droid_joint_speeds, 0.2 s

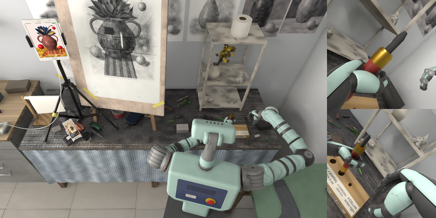R joints 70 78 -50 102 101 -71 37, 566 -275 202, 0 0 -100, 91 42 0, 35, tips 12 16 104, 20 63 105, 5 63 105. L joints 51 -1 -38 71 -1 -21 130, 591 -193 145, 19 -98 -2, -98 -19 8, 0, tips 29 -55 86, 17 -33 55, 5 -34 54. Torso joints 219. Base. Camera -495 66 1382, 64 16 -75, 25 -97 0

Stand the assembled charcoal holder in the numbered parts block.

[0.00, 0.00, 0.00, 0.00, 0.00, 0.00, 0.00, 0.57, 0.000, 0.000, 0.000, 0.000, 0.000, 0.000, 0.000, 0.000, 0.000, 0.02, 0.03, 0.00, -0.02, 0.03, 0.02, -0.01, 1.00, 0.000, 0.000, 0.000, 0.000, 0.000, 0.000, 0.000, 0.000, 0.000, 0.000, 0.000, 0.000, 0.00]
